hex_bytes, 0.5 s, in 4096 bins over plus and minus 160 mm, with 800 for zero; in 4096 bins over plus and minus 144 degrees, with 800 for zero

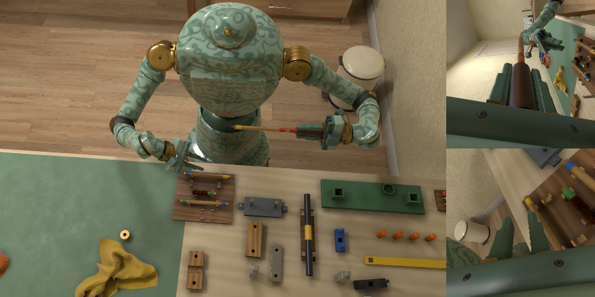R -70 1182 557, 83 56 -6, -35 42 -84, 21. L 253 1037 605, -100 -1 6, -2 94 -33, 25. Base. Camera 1295, 0 89 46, 100 0 0

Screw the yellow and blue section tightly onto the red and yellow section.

7408929927F77EE672CF57F97F87FB7FC8005CCFFF800800800
